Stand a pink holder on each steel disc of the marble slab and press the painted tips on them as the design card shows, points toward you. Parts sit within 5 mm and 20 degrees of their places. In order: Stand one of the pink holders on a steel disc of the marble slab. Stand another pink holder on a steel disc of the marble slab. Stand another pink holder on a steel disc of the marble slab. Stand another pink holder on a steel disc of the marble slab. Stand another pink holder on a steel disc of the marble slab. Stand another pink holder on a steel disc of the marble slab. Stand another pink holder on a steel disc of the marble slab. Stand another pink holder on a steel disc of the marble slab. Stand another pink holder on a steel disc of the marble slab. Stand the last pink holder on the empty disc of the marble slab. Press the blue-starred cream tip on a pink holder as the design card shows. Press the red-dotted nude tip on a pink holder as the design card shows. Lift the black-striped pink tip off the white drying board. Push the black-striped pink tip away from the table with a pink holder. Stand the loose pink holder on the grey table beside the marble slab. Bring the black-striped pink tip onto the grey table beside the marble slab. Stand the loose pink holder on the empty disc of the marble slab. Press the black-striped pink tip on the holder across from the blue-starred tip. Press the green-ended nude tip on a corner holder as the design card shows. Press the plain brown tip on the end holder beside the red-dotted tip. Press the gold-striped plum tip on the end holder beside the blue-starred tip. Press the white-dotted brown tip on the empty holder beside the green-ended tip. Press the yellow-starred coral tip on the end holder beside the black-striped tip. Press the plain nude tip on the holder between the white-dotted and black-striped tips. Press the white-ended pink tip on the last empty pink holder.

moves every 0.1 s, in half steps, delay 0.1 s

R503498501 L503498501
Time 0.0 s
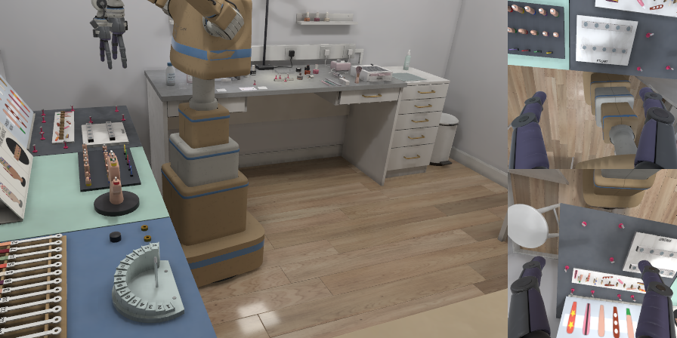C525 R349603719500600500548500412126t500426646i500574647e349515770 L383585652500600500452500588126t500575646i500426647e433504630

R503494501 L503494501
R503482501e491506499 L503482501e495492497
R503466501e485502499 L503466501e492480496
R503456501e486490496 L503456501e493470498
R503446501e492480496 L503446501e496464501
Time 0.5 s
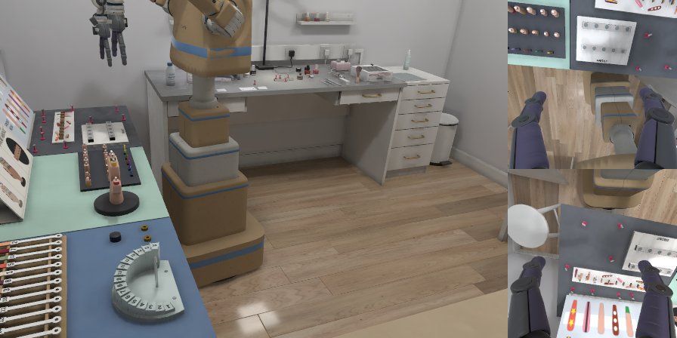C525 R349599719500600500548500412126t500426646i500574647e348515771 L383581652500600500452500588126t500575646i500426647e433501630

R502444499e494476496 L504446501e496462501
R503450501e496474495 L504452501e494464502
R503456501e498470494 L503454501e494466502
R503460501e499468496 L503460501e494468500
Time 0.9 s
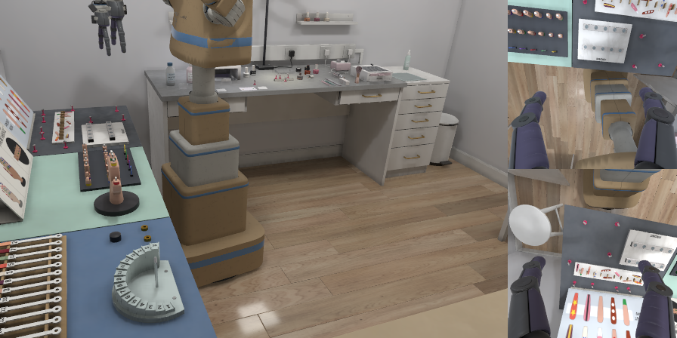C525 R349588719500600500548500412126t500426646i500574647e346510771 L383570652500600500452500588126t500575646i500426647e433493630

R504460501e501464496 L503460501e494468500
R504460501e501462496 L503460501e494466500
R503456501e501460497 L503458501e494466500
R503456501e501460497 L503456501e494468500
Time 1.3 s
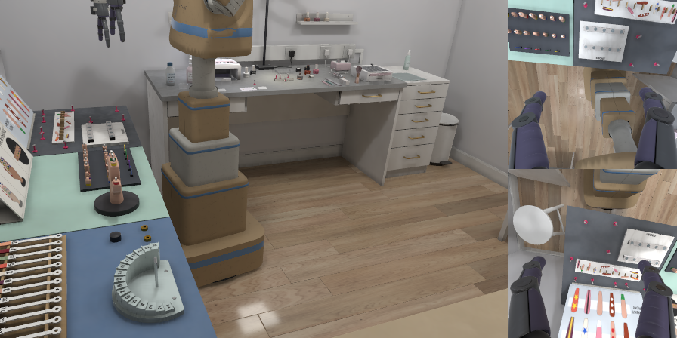C525 R349580719500600500548500412126t500426646i500574647e346502770 L383562652500600500452500588126t500575646i500426647e432485629

R503458501e501462497 L503460501e493470498
R503468501e499466496 L503468501e492474494
R503482501e499480496 L504482501e492488494
Le493502498
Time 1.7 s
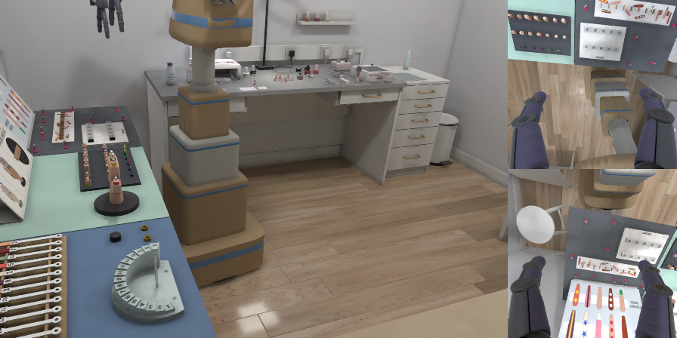C525 R349572719500600500548500412126t500426646i500574647e346493770 L383554652500600500452500588126t500575646i500426647e431478628

R503498501
hold
hold
hold
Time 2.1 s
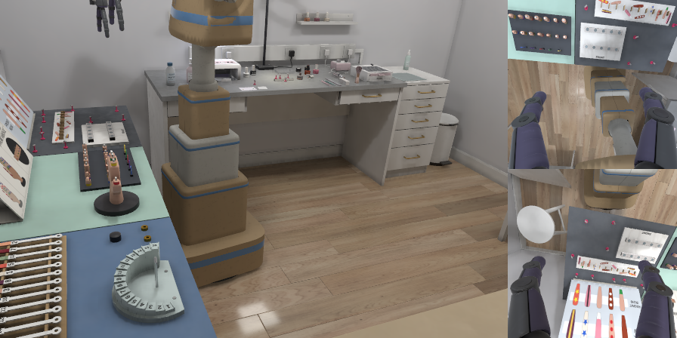C525 R349571719500600500548500412126t500426646i500574647e346493770 L383554652500600500452500588126t500575646i500426647e431479628

B500500503
B501501509
B502502517
B503502525
B504503533
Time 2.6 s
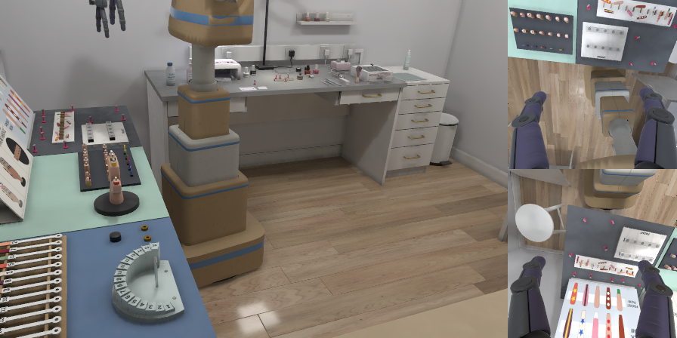C525 R349571716500600500550500414126t500426646i500574647e345493767 L385553650500600500450500586126t500575646i500426647e433478627

B504504541
B505505548
B506505556
B507506561
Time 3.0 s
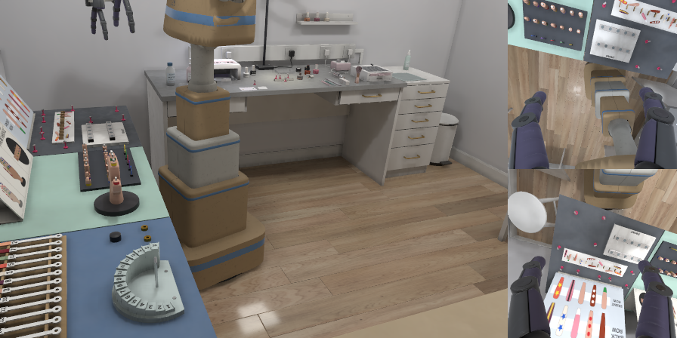C525 R350571702500600500560500420126t500426646i500574647e340493752 L394553640500600500440500580126t500575646i500426647e444478623

B507507566
B507507571
B508507577
B508508579
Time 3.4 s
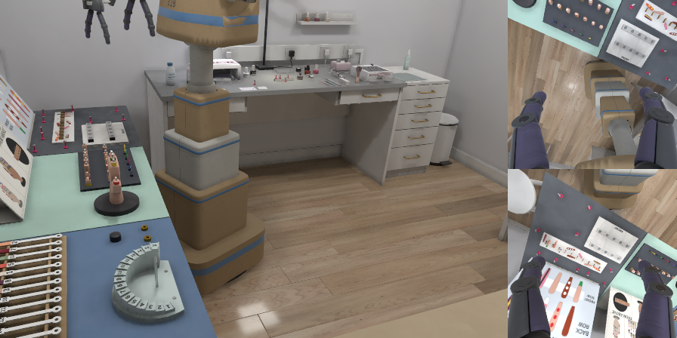C525 R356571679500600500575500433126t500426646i500574647e337493726 L411554627500600500425500567126t500575646i500426647e464478620

B508508581
B509508585
B509508586
L503498501 B509509584
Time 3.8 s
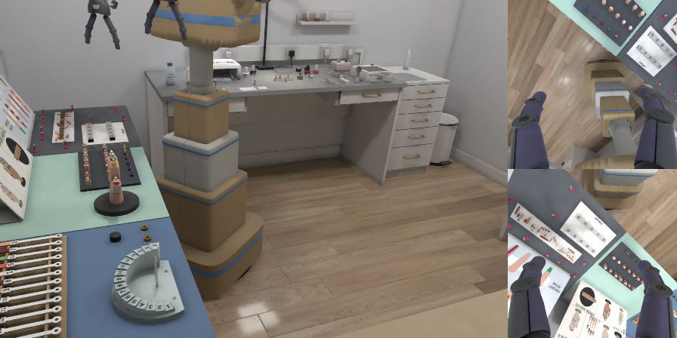C525 R370571653500600500588500453126t500426646i500574647e339493694 L435553615500600500412500547126t500575646i500426647e488478622

B509509585
B509508583
B508508580
B508508577
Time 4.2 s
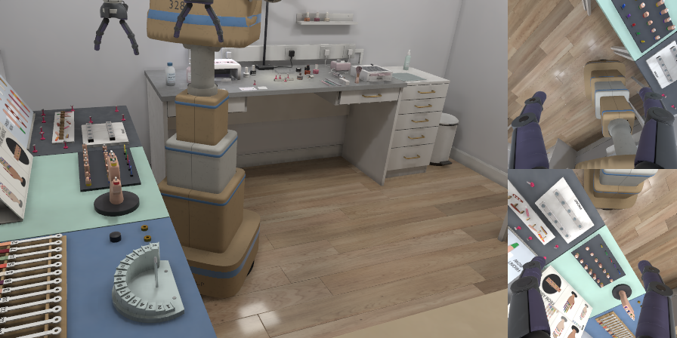C525 R390571630500600500597500477126t500426646i500574647e350493663 L462553609500600500403500524126t500575646i500426647e512478629

B508507572
B507506567
B506506563
B506506555
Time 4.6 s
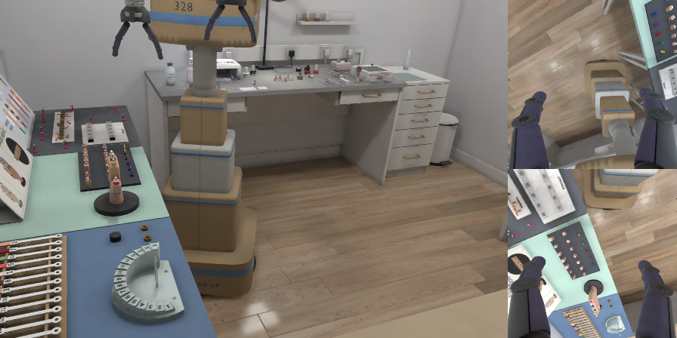C525 R411571615500600500600500498126t500426646i500574647e365493638 L486553610500600500400500502126t500575646i500426647e531478640

B506505550
B504504543
B503503535
B503502527
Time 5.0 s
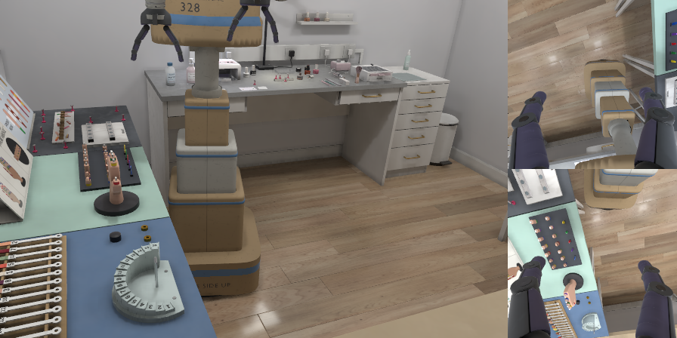C525 R428571607500600500599500513126t500426646i500574647e379493623 L503554614500600500401500487126t500575646i500426647e542478650

B502502519
B501501510
hold
hold
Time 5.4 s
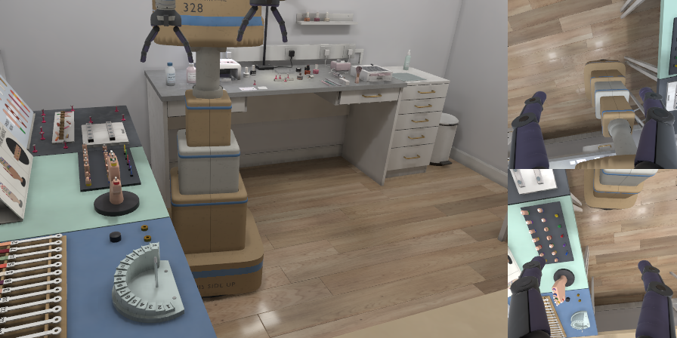C525 R435571605500600500598500519126t500426646i500574647e385493618 L509553617500600500402500481126t500575646i500426647e546478655

hold
hold
hold
R491504503500498500500t500504500i500496500e494496502
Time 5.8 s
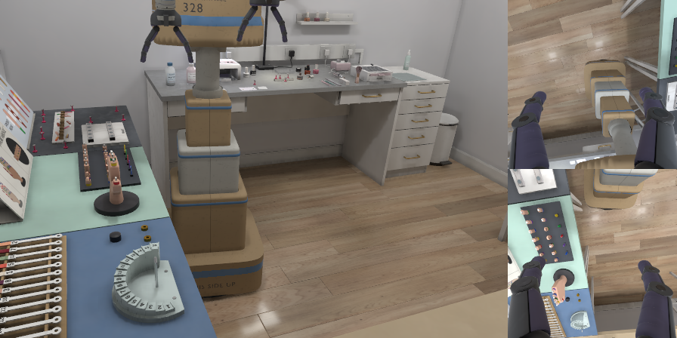C525 R435571605500600500598500519126t500426646i500574647e385493618 L509553617500600500402500481126t500575646i500426647e546478655

R479514505500496500500t500512500i500488500e482492504
R466522505500492500500e472494505
R458528506500490500500t500510499i500489499e466496505
R451532506500488500500t500507500i500490500e462496506
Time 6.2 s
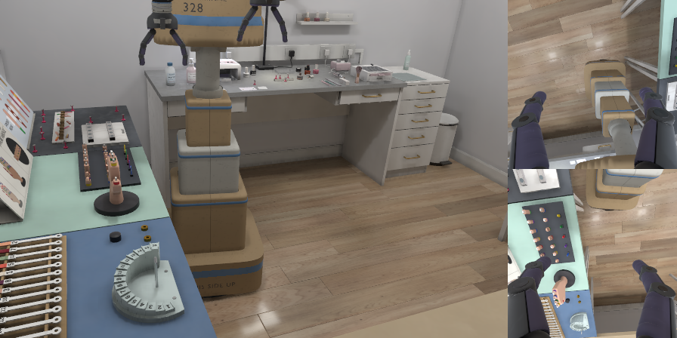C525 R431574605500600500597500522111t500436646i500564647e381491619 L509553616500600500402500481126t500575646i500426647e546478655

R445534506500488500500t500506500i500489500e458502506
R446536508500488500500t500505500i500488500e457514504
R446538508500488500500t500506500i500489500
R443538507500488500500t500507500i500489500
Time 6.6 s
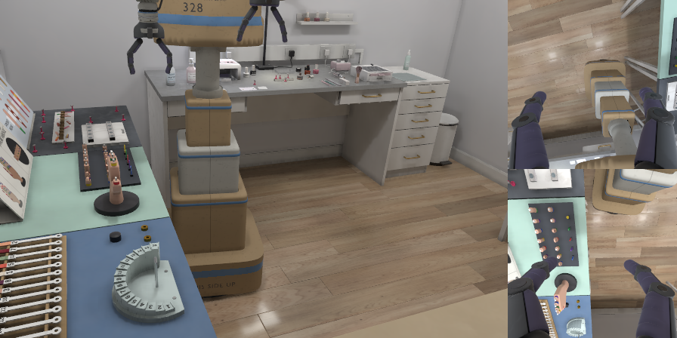C525 R420582606500600500595500531091t500444646i500551647e372492620 L509553616500600500402500481126t500575646i500426647e546478655

R445536506500488500500t500508500i500488500
R445538506498488501500t500508500i500488500
R446538508498488501500t500508500i500488500
R446538508500488500500t500508500i500488500
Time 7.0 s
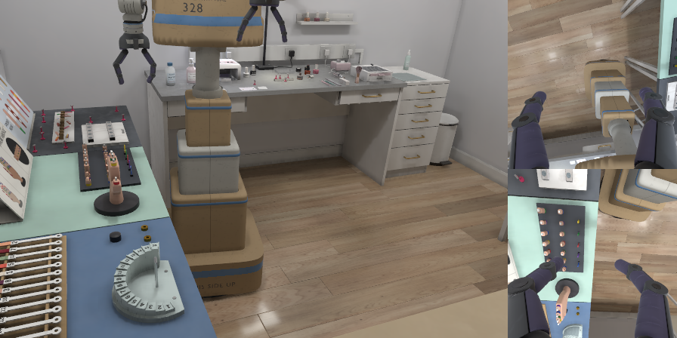C525 R407591607500600500592500539068t500453646i500538647e362498622 L509553616500600500402500481126t500575646i500426647e546478655

R446536508500488500500t500508500i500488500
R446536508498488501500t500511500i500488500
R448536507498486501500t500512500i500488500
R446538510501486502500t500512500i500494500
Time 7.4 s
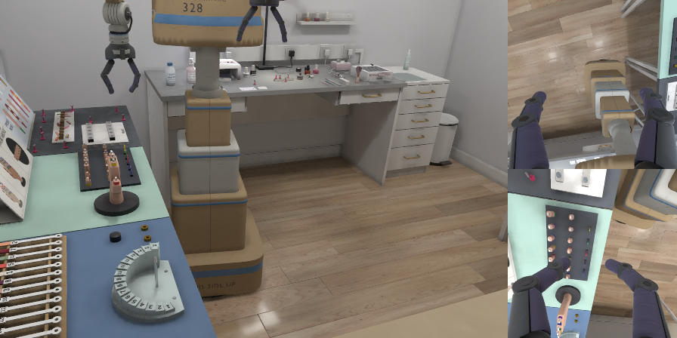C525 R396600608500600500588500547044t500463646i500524647e352504625 L509553616500600500402500481126t500575646i500426647e546478655

R446536510501486502500t500512500i500495500e464532518
R446536510498486501500t500513500e460538524
R446536510498486501500t500507498i500487496e457538529
R445536512498486501500t500504500i500499500e463536529
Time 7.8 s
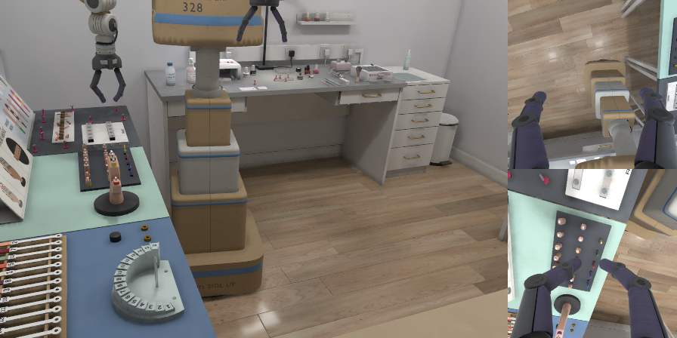C525 R384608609500600500582500557021t500479646i500517647e343511630 L509553616500600500402500481126t500575646i500426647e546478655

R445534512500484500500t500502500e464534531
R445534512500484500500
R448536513498484501500
R448534513498482501500i500501500
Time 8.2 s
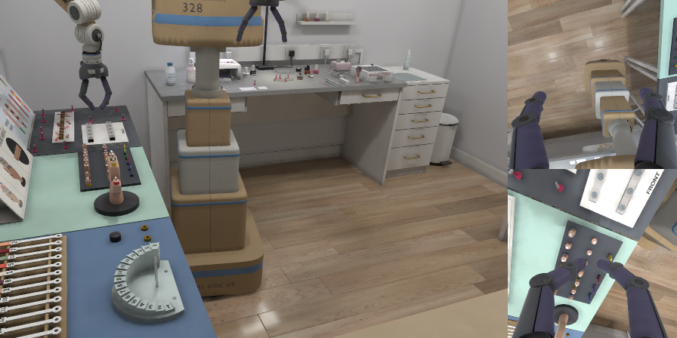C525 R372617612500600501575499566014t500484646i500514647e335517637 L509553617500600500402500481126t500575646i500426647e546479655

R448534515498482501500
R447534518500482500500e477526533
R447534518500480500500
R447534518498480501500
